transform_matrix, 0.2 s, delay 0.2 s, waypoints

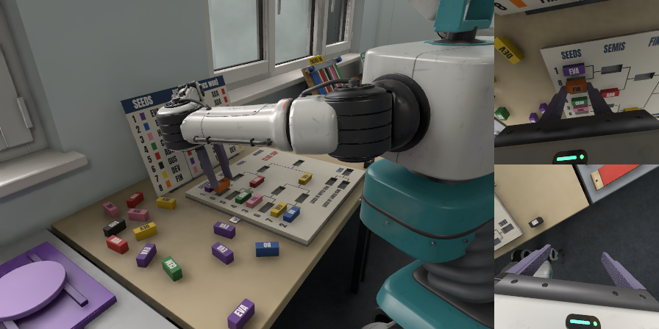R 340 -419 175, 0 0 -100, -19 -98 0, 128. L 507 262 53, -31 -14 -94, 42 -91 0, 51. Base. Camera -248 570 488, 80 -42 -43, -48 -88 -4
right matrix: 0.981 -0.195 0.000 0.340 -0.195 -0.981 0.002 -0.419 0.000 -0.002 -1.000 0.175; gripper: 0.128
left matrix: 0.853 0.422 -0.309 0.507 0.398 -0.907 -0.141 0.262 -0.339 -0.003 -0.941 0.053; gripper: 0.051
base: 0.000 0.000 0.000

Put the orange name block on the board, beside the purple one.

right matrix: 0.982 -0.187 0.003 0.339 -0.187 -0.982 0.002 -0.419 0.002 -0.003 -1.000 0.175
left matrix: 0.854 0.419 -0.308 0.507 0.395 -0.908 -0.142 0.262 -0.339 -0.001 -0.941 0.039; gripper: 0.041
